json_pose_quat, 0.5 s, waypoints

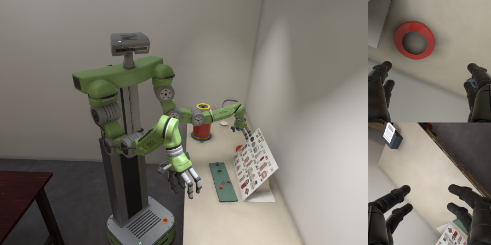R 640 -223 427, 41 -2 -91, -91 7 -41, 64, tips 19 -40 146, 18 40 146, -18 40 146, -18 -40 146. L 381 727 131, 8 34 -94, -97 26 1, 126, tips 19 73 147, 18 -73 147, -18 -73 147, -18 73 147. Base. Camera 1053 -722 1086, -57 66 -49, 75 67 2
{"right": {"position": [0.640, -0.223, 0.427], "rotation": [0.146, -0.667, 0.716, -0.147], "gripper": 0.064, "thumb": [0.019, -0.040, 0.146], "index": [0.018, 0.040, 0.146], "middle": [-0.018, 0.040, 0.146], "ring": [-0.018, -0.040, 0.146]}, "left": {"position": [0.381, 0.727, 0.131], "rotation": [0.139, -0.598, 0.781, 0.112], "gripper": 0.126, "thumb": [0.019, 0.073, 0.147], "index": [0.018, -0.073, 0.147], "middle": [-0.018, -0.073, 0.147], "ring": [-0.018, 0.073, 0.147]}, "base": [0.000, 0.000, 0.000]}

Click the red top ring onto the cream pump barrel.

{"right": {"rotation": [0.146, -0.667, 0.716, -0.146], "ring": [-0.018, -0.041, 0.146]}, "left": {"position": [0.429, 0.725, 0.057], "rotation": [0.175, -0.533, 0.820, 0.114], "middle": [-0.018, -0.073, 0.146], "ring": [-0.018, 0.073, 0.146]}}
